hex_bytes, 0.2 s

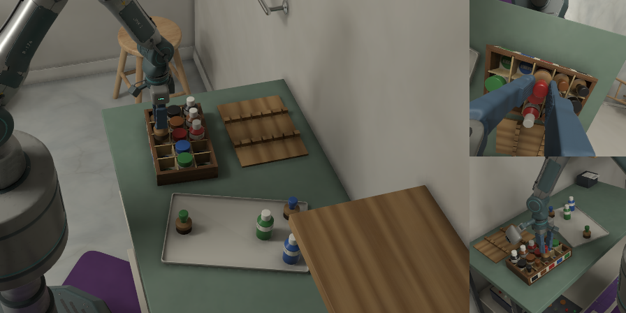R -171 1314 1427, 0 100 0, -23 0 97, 24. Base. Camera 1432, 3 72 70, 100 -4 0

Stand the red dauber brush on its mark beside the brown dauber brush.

7F37EF805800800800CC7800800800
